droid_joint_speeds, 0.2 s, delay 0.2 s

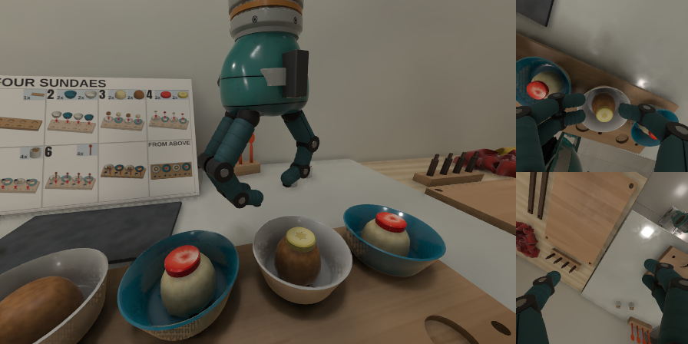R joints 62 135 -38 114 -62 89 70, 271 -503 346, 20 -17 -97, -47 85 -25, 112, tips 0 -65 145, 12 64 147, -12 63 147. L joints 105 26 -83 94 -80 78 21, 379 -78 120, 0 -5 -100, 38 -93 4, 39, tips 0 28 129, 12 -27 131, -12 -27 130. Torso joints 487. Base. Head -13 22. Camera 199 -21 221, 90 -21 -37, -23 -97 0

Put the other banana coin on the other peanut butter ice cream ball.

[-0.01, -0.01, 0.00, 0.00, -0.01, 0.00, 0.01, 0.11, 0.000, 0.000, 0.000, 0.000, 0.000, 0.000, 0.000, 0.000, 0.000, -0.11, 0.63, -0.09, 0.33, 0.02, -0.09, -0.54, 0.69, 0.000, 0.000, 0.000, 0.000, 0.000, 0.000, 0.000, 0.000, 0.000, 0.002, 0.000, 0.000, 0.00, 0.00, 0.00]
